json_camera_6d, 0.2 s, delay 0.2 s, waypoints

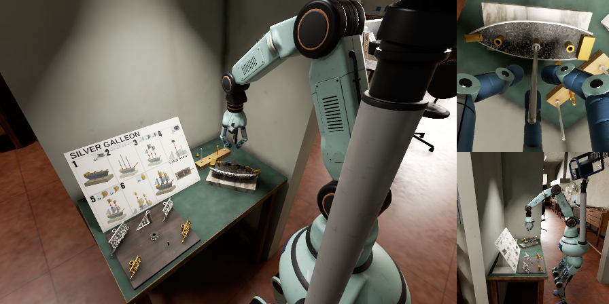R 24 -34 889, 0 80 59, -78 -37 50, 21, tips 0 -19 147, 15 9 146, -16 9 147. Base. Camera 705, 5 -80 -60
{"arm": {"position": [0.024, -0.034, 0.889], "rotation": [-0.624, 0.461, -0.630, -0.781, -0.373, 0.501], "gripper": 0.021, "thumb": [0.000, -0.019, 0.147], "index": [0.015, 0.009, 0.146], "middle": [-0.016, 0.009, 0.147]}, "base": [0.000, 0.000, 0.000]}

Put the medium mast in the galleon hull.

{"arm": {"position": [0.025, -0.053, 0.875], "rotation": [-0.624, 0.461, -0.630, -0.781, -0.373, 0.501], "gripper": 0.023, "thumb": [0.000, -0.019, 0.147], "index": [0.016, 0.010, 0.146], "middle": [-0.016, 0.010, 0.147]}, "base": [0.000, 0.000, 0.000]}
